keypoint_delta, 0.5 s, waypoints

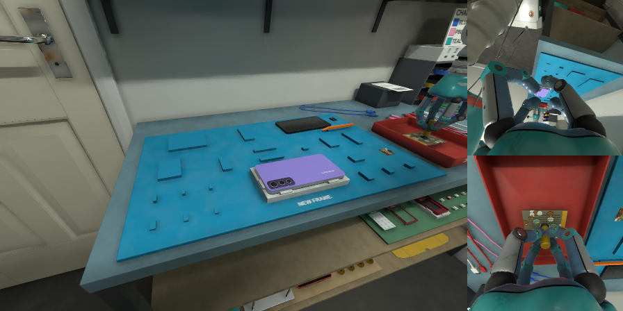R 521 210 434, -2 100 -4, -87 0 49, 7, tips 0 -10 122, 10 0 122, 0 10 122, -10 0 122. L -237 101 105, 40 91 12, -90 36 25, 6, tips 0 0 123, 19 0 91, 0 -19 91, -19 0 91. Base. Head -27 35. Camera 260, 0 57 82, 100 0 0

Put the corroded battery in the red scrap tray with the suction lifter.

R483514494521498513533501506t500522485i469500475m501468475r531500476 L500500499496502502504499500t500500500i500500500m500500501r500500500 B500500500 E500500
